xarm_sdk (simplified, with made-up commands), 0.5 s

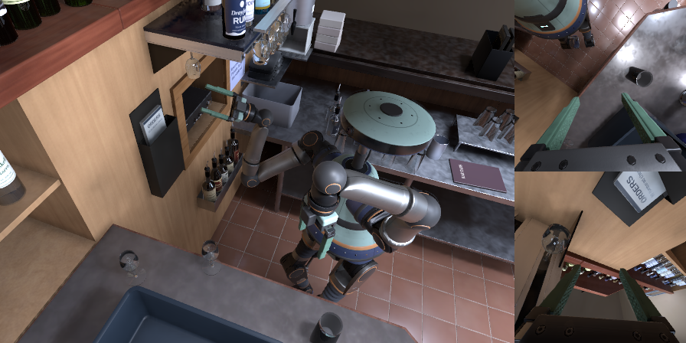R 445 -369 360, 87 -26 42, 48 66 -58, 74. L 382 232 302, 0 0 -100, 0 100 0, 80. Camera 732 583 1020, -32 -62 -72, -90 43 4
right.set_servo_cartesian([444.5, -368.7, 360.3, -53.8, 44.4, -79.8])
right.set_gripper_position(783)
left.set_servo_cartesian([381.8, 232.4, 301.7, -180.0, 0.0, -180.0])
left.set_gripper_position(850)

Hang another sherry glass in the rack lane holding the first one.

right.set_servo_cartesian([486.3, -270.6, 333.4, -62.8, 6.4, -84.2])
left.set_servo_cartesian([381.8, 232.3, 301.7, -180.0, 0.0, -180.0])
